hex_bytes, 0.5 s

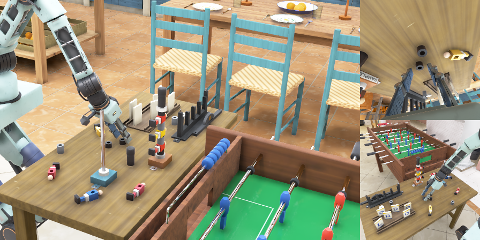R -182 892 1682, 32 86 39, -76 -1 65, 48. Base. Camera 931, 2 44 90, 100 -4 0

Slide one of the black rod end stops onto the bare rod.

82B7F7884800800800A6A800800800
